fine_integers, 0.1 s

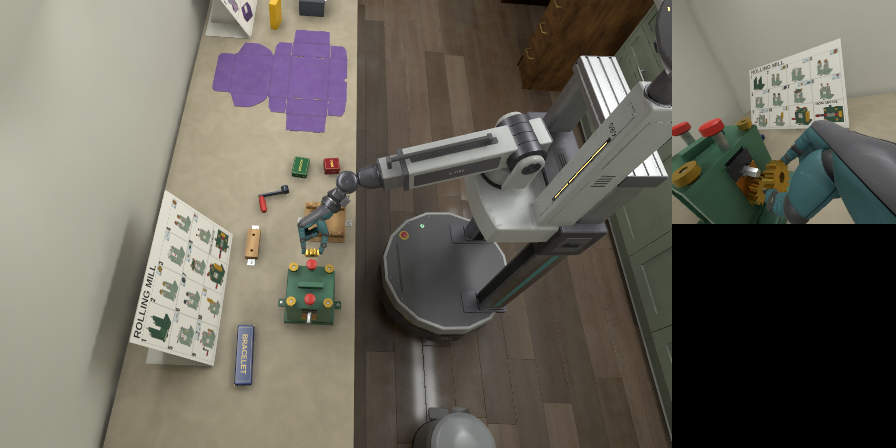R 664 248 117, -1 82 -57, 100 2 1, 16, tips 15 20 122, 15 69 123, 7 33 70, -8 29 64, -17 31 57. Base. Camera 688 820 1370, -7 -47 -88, -100 3 6
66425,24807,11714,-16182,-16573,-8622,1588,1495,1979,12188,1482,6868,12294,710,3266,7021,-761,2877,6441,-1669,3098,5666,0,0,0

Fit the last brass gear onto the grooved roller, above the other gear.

66318,25933,11744,-16084,-15475,-9564,92,1727,4429,11491,1896,4486,11705,706,3268,7013,-788,2856,6375,-1615,3096,5742,-2,-2,0
